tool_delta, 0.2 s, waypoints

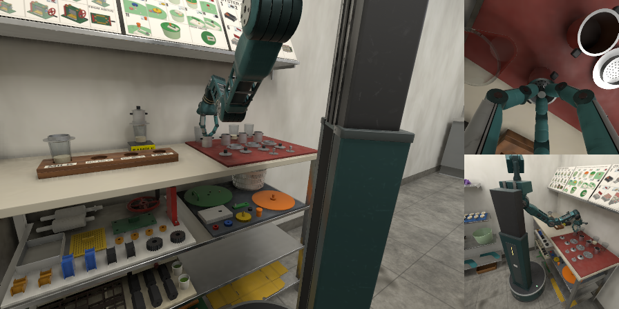R -115 192 1074, 0 100 0, 66 0 -75, 12, tips 0 -15 152, 13 7 152, -12 7 152. Base. Camera 266, 1 26 96, 100 -3 0

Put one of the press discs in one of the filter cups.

R500500499499500500504t500498500i502501500m498501500 B500500500
